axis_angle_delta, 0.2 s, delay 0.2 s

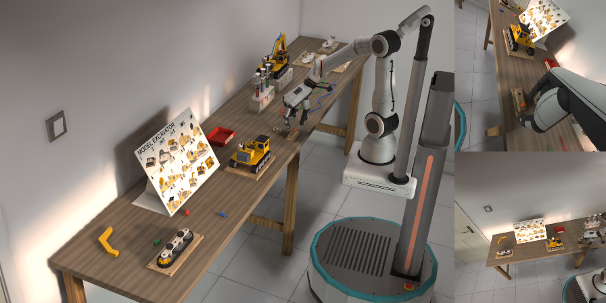R 471 -82 59, 0 0 -100, 71 71 -1, 31, tips 21 30 176, 21 103 178, 9 61 105, -14 57 93, -31 56 85. Base. Camera -134 2365 1447, 31 -79 -53, -93 -37 0

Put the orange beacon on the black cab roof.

position: 0.2 0.6 -2.1; rotation: -0.79 0.62 0.00 0.2; gripper: 3.1; thumb: 0.0 -0.1 0.0; index: 0.0 0.0 0.0; middle: 0.0 0.0 0.0; little: 0.1 0.0 -0.1
